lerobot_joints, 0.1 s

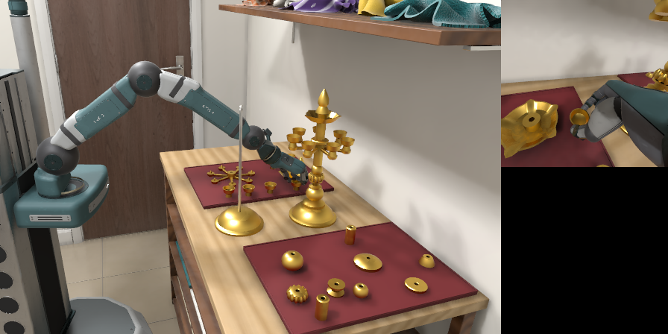R joints -7 44 83 7 43, 781 123 43, 23 45 -86, 90 -44 1, 20, tips 15 23 124, 15 71 125, 6 44 70. Torso joints 472. Base. Camera 561 -1132 619, 5 92 -39, 100 -4 3
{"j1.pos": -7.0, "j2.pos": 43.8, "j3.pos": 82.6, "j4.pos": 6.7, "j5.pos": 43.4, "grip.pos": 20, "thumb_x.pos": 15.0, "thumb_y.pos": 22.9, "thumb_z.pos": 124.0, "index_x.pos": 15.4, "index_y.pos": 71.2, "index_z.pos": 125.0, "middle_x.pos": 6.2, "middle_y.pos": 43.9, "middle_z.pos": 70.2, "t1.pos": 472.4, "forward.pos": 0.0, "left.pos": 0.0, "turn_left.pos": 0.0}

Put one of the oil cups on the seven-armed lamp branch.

{"j1.pos": -7.0, "j2.pos": 43.8, "j3.pos": 82.6, "j4.pos": 6.8, "j5.pos": 43.4, "grip.pos": 5, "thumb_x.pos": 16.0, "thumb_y.pos": 32.7, "thumb_z.pos": 122.2, "index_x.pos": 16.4, "index_y.pos": 61.6, "index_z.pos": 123.2, "middle_x.pos": 6.2, "middle_y.pos": 43.9, "middle_z.pos": 67.2, "t1.pos": 472.5, "forward.pos": 0.1, "left.pos": 0.0, "turn_left.pos": 0.0}
